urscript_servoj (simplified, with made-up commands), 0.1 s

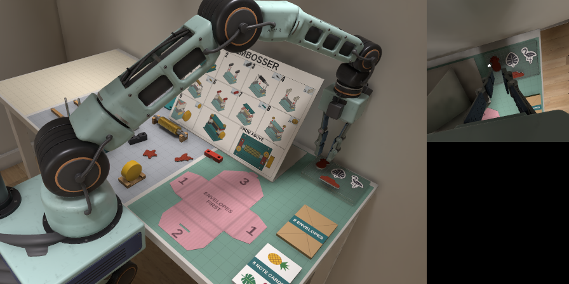R joints 18 49 -8 62 6 70 -25, 618 -235 80, 0 0 -100, 0 -100 0, 23. Torso joints 267. Base. Camera -168 -470 641, 62 50 -60, 67 -74 8
servoj([0.3116, 0.8600, -0.1316, 1.0742, 0.1026, 1.2166, -0.4333])
rq_move(212)
set_torso([0.267])
set_base([0.000, 0.000, 0.0000])

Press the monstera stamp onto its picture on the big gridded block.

servoj([0.3143, 0.7240, -0.1644, 1.2939, 0.1155, 1.1381, -0.4871])
rq_move(158)
